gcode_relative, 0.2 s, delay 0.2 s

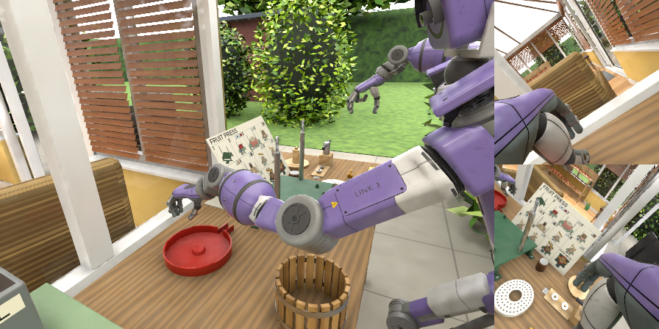R 332 -520 303, 0 0 -100, 99 17 0, 71, tips 15 4 124, 24 90 126, 6 89 126, -10 40 65. L 750 112 78, 32 1 -95, -95 -4 -32, 25, tips 15 -27 125, 21 -67 125, 4 -67 125, -12 -67 121. Base. Camera 207 675 529, 45 -81 -37, -88 -47 -4

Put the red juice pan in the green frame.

T1 G91 G1 X0.0 Y0.0 Z0.0 A0.0 B0.0 C0.0 S70.2
T2 G91 G1 X0.5 Y-0.7 Z-0.7 A0.0 B0.0 C0.0 S25.6
